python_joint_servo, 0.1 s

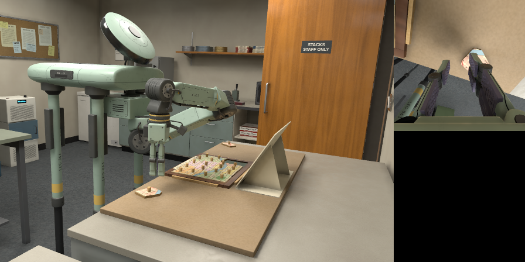R joints -19 115 65 118 56 99 -128, 461 -272 88, 0 1 -100, 34 -94 -1, 34. Torso joints 601. Base. Camera 950 -1096 403, -40 90 -20, 91 41 4
arm.servo_j([-0.323, 2.004, 1.135, 2.059, 0.974, 1.723, -2.229])
arm.gripper.move(0.034)
torso.move(0.601)
base.move(0.000, 0.000, 0.000)

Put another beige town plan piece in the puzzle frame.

arm.servo_j([-0.196, 1.978, 1.162, 1.992, 1.028, 1.745, -2.225])
